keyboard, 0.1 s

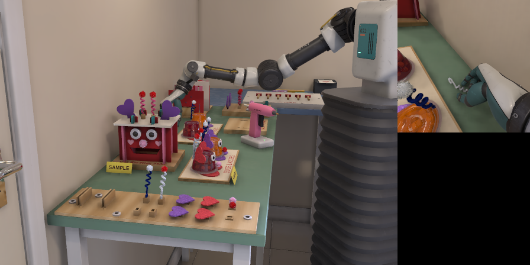R -105 418 1641, 10 97 -24, -95 2 -32, 11, tips 15 28 125, 15 65 125, 6 43 74, -10 40 66, -21 39 60. Base. Camera 434, 0 27 96, 100 0 0

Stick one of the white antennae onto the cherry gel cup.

> a2 f3 s1 x6 thumb 0 7 0 index 1 -5 0
